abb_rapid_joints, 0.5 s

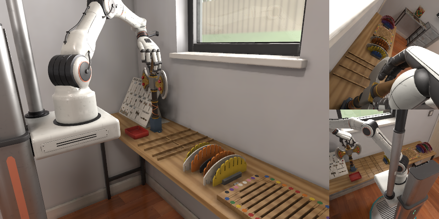R joints -40 41 62 -72 131 89, 579 299 374, -1 0 -100, -12 -99 0, 43, tips 21 34 177, 34 98 178, 9 98 178, -14 57 93, -30 56 84. Torso joints 585. Base. Camera -131 -900 555, 52 80 -29, 83 -55 -4
MoveAbsJ [-40.0,41.2,62.3,-72.4,130.9,89.2], vmax, fine, tool0;
g_MoveTo 43.3;
Set_thumb [20.9,33.8,176.5];
Set_index [33.7,98.3,177.8];
Set_middle [8.9,98.4,177.6];
Set_ring [-13.9,56.7,93.3];
Set_little [-30.3,55.8,84.4];
Set_torso [584.5];
Set_base [0.0,0.0,0.0];

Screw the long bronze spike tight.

MoveAbsJ [-42.6,21.3,93.0,-63.4,81.9,79.6], vmax, fine, tool0;
g_MoveTo 43.1;
Set_thumb [21.0,33.9,176.5];
Set_index [34.1,98.5,177.8];
Set_middle [8.9,98.3,177.7];
Set_ring [-14.0,56.7,93.6];
Set_little [-29.9,55.8,84.3];
Set_base [0.0,0.1,0.0];
